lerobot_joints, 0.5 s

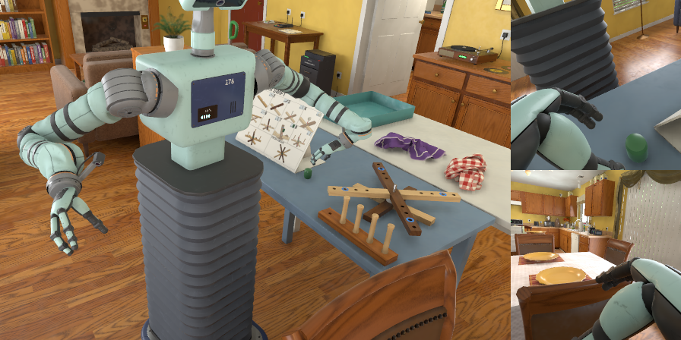R joints -47 37 41 144 47 -47 88, 271 -472 1112, 72 23 -66, 52 -81 28, 81, tips 13 -10 103, 18 89 104, 3 90 105. L joints -29 63 9 89 144 -135 -53, 69 516 899, -47 7 -88, 14 99 0, 52, tips 12 -7 105, 20 -71 106, 6 -72 106. Torso joints 358. Base. Camera 932 -690 1606, -63 62 -47, 68 73 5
{"right_j1.pos": -47.0, "right_j2.pos": 36.5, "right_j3.pos": 41.3, "right_j4.pos": 143.6, "right_j5.pos": 47.0, "right_j6.pos": -47.5, "right_j7.pos": 87.8, "right_grip.pos": 100, "right_thumb_x.pos": 12.6, "right_thumb_y.pos": -10.3, "right_thumb_z.pos": 103.3, "right_index_x.pos": 17.8, "right_index_y.pos": 89.0, "right_index_z.pos": 104.3, "right_middle_x.pos": 3.4, "right_middle_y.pos": 89.6, "right_middle_z.pos": 105.3, "left_j1.pos": -29.5, "left_j2.pos": 63.3, "left_j3.pos": 9.2, "left_j4.pos": 89.4, "left_j5.pos": 143.6, "left_j6.pos": -135.1, "left_j7.pos": -53.4, "left_grip.pos": 64, "left_thumb_x.pos": 12.2, "left_thumb_y.pos": -7.0, "left_thumb_z.pos": 104.6, "left_index_x.pos": 20.2, "left_index_y.pos": -71.5, "left_index_z.pos": 105.6, "left_middle_x.pos": 5.6, "left_middle_y.pos": -71.6, "left_middle_z.pos": 105.7, "t1.pos": 358.0, "forward.pos": 0.0, "left.pos": 0.0, "turn_left.pos": 0.0}

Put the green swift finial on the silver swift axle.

{"right_j1.pos": -47.0, "right_j2.pos": 36.6, "right_j3.pos": 41.4, "right_j4.pos": 143.7, "right_j5.pos": 47.1, "right_j6.pos": -47.5, "right_j7.pos": 87.8, "right_grip.pos": 100, "right_thumb_x.pos": 12.6, "right_thumb_y.pos": -10.3, "right_thumb_z.pos": 103.3, "right_index_x.pos": 17.8, "right_index_y.pos": 89.0, "right_index_z.pos": 104.3, "right_middle_x.pos": 3.4, "right_middle_y.pos": 89.6, "right_middle_z.pos": 105.3, "left_j1.pos": -31.5, "left_j2.pos": 58.4, "left_j3.pos": 5.9, "left_j4.pos": 95.0, "left_j5.pos": 131.3, "left_j6.pos": -136.7, "left_j7.pos": -62.3, "left_grip.pos": 64, "left_thumb_x.pos": 12.3, "left_thumb_y.pos": -7.3, "left_thumb_z.pos": 104.6, "left_index_x.pos": 20.2, "left_index_y.pos": -71.4, "left_index_z.pos": 105.6, "left_middle_x.pos": 5.6, "left_middle_y.pos": -71.7, "left_middle_z.pos": 105.8, "t1.pos": 357.6, "forward.pos": 0.2, "left.pos": 0.0, "turn_left.pos": 0.0}
